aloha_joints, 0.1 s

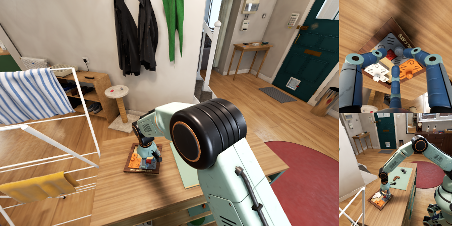R joints -33 37 89 -6 45 -67, 458 311 896, 3 2 -100, -25 97 2, 36, tips 0 -27 147, 22 13 147, -22 13 147. Torso joints 270. Base. Camera 59 209 1532, 78 -2 -62, -2 -100 0
[-0.576, 0.651, 1.556, -0.105, 0.777, -1.176, 0.25, 0.000, -0.027, 0.147, 0.022, 0.013, 0.147, -0.022, 0.013, 0.147, 0.270, 0.000, 0.000, 0.000]

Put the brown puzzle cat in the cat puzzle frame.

[-0.520, 0.493, 1.786, -0.161, 0.507, -1.260, 0.25, 0.000, -0.026, 0.147, 0.022, 0.013, 0.147, -0.022, 0.013, 0.147, 0.270, 0.000, 0.000, 0.000]
